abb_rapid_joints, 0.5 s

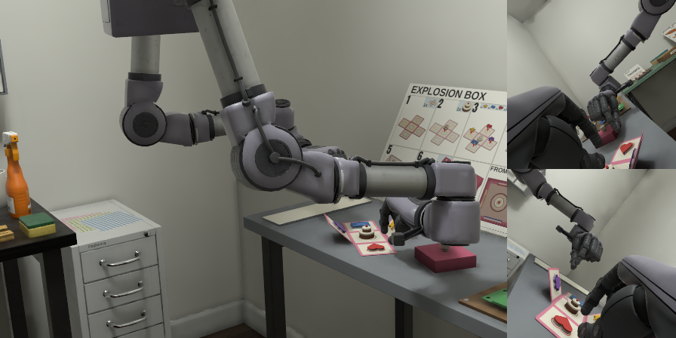R joints 6 13 76 91 -90 -98, 389 -135 45, 2 65 -76, 1 76 65, 1, tips 15 35 124, 21 58 125, 5 43 74, -11 40 66, -27 38 60. L joints -15 -2 107 73 -73 -83, 347 29 84, 21 -61 -77, -25 73 -64, 0, tips 15 -35 124, 21 -58 126, 5 -43 75, -11 -40 66, -27 -38 60. Torso joints 622. Base. Camera -159 -1247 478, 25 94 -24, 96 -26 -5
T_ROB_R: MoveAbsJ [6.2,13.4,76.2,90.5,-90.3,-97.7], vmax, fine, tool0;
T_ROB_R: g_MoveTo 0.8;
T_ROB_R: Set_thumb [14.7,34.8,124.4];
T_ROB_R: Set_index [21.4,57.8,125.1];
T_ROB_R: Set_middle [5.0,43.3,74.3];
T_ROB_R: Set_ring [-11.3,40.0,66.3];
T_ROB_R: Set_little [-27.1,37.7,59.6];
T_ROB_L: MoveAbsJ [-14.7,-2.1,107.2,73.4,-72.8,-83.2], vmax, fine, tool0;
T_ROB_L: g_MoveTo 0.4;
T_ROB_L: Set_thumb [14.6,-35.1,124.4];
T_ROB_L: Set_index [21.4,-57.6,125.5];
T_ROB_L: Set_middle [5.0,-43.3,74.6];
T_ROB_L: Set_ring [-11.3,-40.4,66.0];
T_ROB_L: Set_little [-27.1,-37.7,59.6];
Set_torso [622.0];
Set_base [0.0,0.0,0.0];

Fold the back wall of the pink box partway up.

T_ROB_R: MoveAbsJ [0.6,13.9,81.9,91.8,-84.4,-96.4], vmax, fine, tool0;
T_ROB_R: g_MoveTo 0.7;
T_ROB_R: Set_thumb [14.7,34.7,124.5];
T_ROB_R: Set_index [21.2,58.0,125.1];
T_ROB_R: Set_middle [5.0,43.3,74.4];
T_ROB_L: MoveAbsJ [-6.0,-5.7,93.8,71.3,-78.8,-89.7], vmax, fine, tool0;
T_ROB_L: g_MoveTo 0.5;
T_ROB_L: Set_thumb [14.7,-34.3,125.0];
T_ROB_L: Set_index [21.2,-57.7,126.0];
T_ROB_L: Set_middle [5.0,-43.7,74.6];
T_ROB_L: Set_ring [-11.2,-40.3,65.4];
T_ROB_L: Set_little [-26.9,-37.7,58.9];
